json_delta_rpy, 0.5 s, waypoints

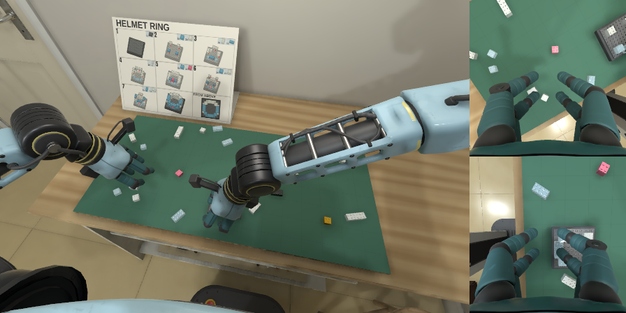R 315 94 862, 1 38 -93, 100 -1 0, 28, tips 19 -22 131, 19 22 131, -19 22 131, -19 -22 131. L 367 296 909, 32 -20 -93, -53 -85 0, 27, tips 19 22 131, 19 -21 131, -19 -21 131, -19 21 131. Base. Head 10 53. Camera 125 15 1355, 59 10 -80, 17 -98 0

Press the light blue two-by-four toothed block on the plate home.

{"right": {"position": {"x": -0.1, "y": 1.1, "z": -21.3}, "rotation": {"roll": -0.1, "pitch": 0.3, "yaw": -0.2}, "thumb": {"thumb_x": 0.0, "thumb_y": -0.3, "thumb_z": 0.1}, "index": {"index_x": 0.0, "index_y": -0.1, "index_z": 0.1}, "middle": {"middle_x": 0.0, "middle_y": 0.1, "middle_z": -0.1}, "ring": {"ring_x": 0.0, "ring_y": -0.2, "ring_z": -0.1}}, "left": {"position": {"x": -0.3, "y": -0.2, "z": 0.3}, "thumb": {"thumb_x": 0.0, "thumb_y": -0.2, "thumb_z": 0.5}, "index": {"index_x": 0.0, "index_y": -0.4, "index_z": 0.1}, "middle": {"middle_x": 0.0, "middle_y": -0.4, "middle_z": 0.1}, "ring": {"ring_x": 0.0, "ring_y": 0.4, "ring_z": 0.1}}, "base": {"forward": -0.1, "left": -0.2, "turn_left": 0.0}, "head": {"pan": 0.1, "tilt": 0.0}}
